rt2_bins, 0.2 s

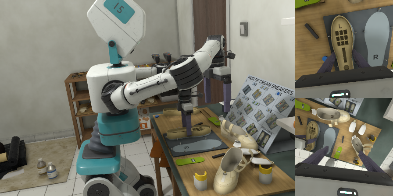R 468 -192 273, 0 0 -100, 20 -98 0, 128. L 399 81 45, 0 0 -100, 2 -100 0, 70. Base. Camera 83 -1161 635, 9 95 -29, 99 -12 -10

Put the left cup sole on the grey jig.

0 128 128 128 128 128 128 0 128 128 128 128 128 128 66 128 128 128
